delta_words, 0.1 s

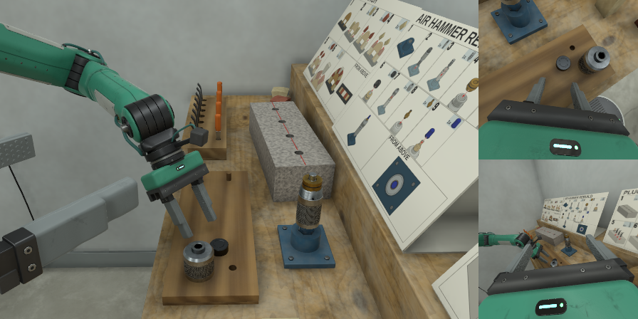R -126 146 245, 56 7 83, 83 0 -56, 110. L -69 448 573, 42 84 -34, -63 0 -77, 52. Base. Camera 498, 1 48 88, 100 -1 0

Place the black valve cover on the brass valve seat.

R right 0 tipaway 0 L right 5 down 2 near 4 cw 4 B500500500
